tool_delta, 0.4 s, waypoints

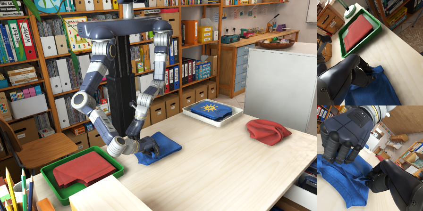R -64 672 1020, 35 88 31, 66 -47 59, 0, tips 16 36 124, 21 51 126, 4 50 127, -12 47 122, -28 49 110. L -152 672 1124, 16 98 13, 74 -21 64, 1, tips 15 -36 125, 21 -51 126, 4 -52 125, -12 -48 122, -27 -49 109. Base. Camera 717, -2 38 92, 100 5 0

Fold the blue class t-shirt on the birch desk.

R501500500505500500500t503531486i498481491m501488493r499501500l500501500 L501500501502501499499t504466484i498519491m501508496r500500500l499500500 B500500500
